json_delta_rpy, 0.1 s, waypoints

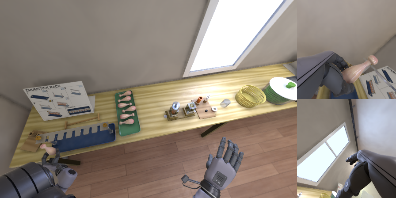R 447 -165 414, 89 -5 -45, 45 1 89, 96, tips 15 -12 123, 26 105 124, 5 106 125, -16 106 122, -40 102 103. L -46 635 105, 55 81 -17, 82 -57 -3, 38, tips 15 -20 124, 23 -73 125, 5 -72 125, -12 -43 56, -28 -40 51. Base. Camera 218 38 938, 45 30 -84, 55 -83 0

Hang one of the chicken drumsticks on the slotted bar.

{"right": {"position": {"x": 0.0, "y": 0.1, "z": -0.4}, "index": {"index_x": 0.0, "index_y": -0.1, "index_z": 0.0}, "ring": {"ring_x": 0.0, "ring_y": -0.1, "ring_z": 0.0}}, "left": {"position": {"x": 11.2, "y": 8.6, "z": -1.7}, "rotation": {"roll": 0.0, "pitch": -0.2, "yaw": 0.1}, "grip": 0.24, "thumb": {"thumb_x": 2.1, "thumb_y": -12.1, "thumb_z": -2.1}, "index": {"index_x": -0.9, "index_y": 7.2, "index_z": -0.8}, "middle": {"middle_x": 0.0, "middle_y": 3.2, "middle_z": -0.3}, "ring": {"ring_x": 0.3, "ring_y": 1.3, "ring_z": 0.2}, "little": {"little_x": 0.2, "little_y": -0.1, "little_z": -0.1}}, "base": {"forward": 0.2, "left": 0.0, "turn_left": 0.0}}
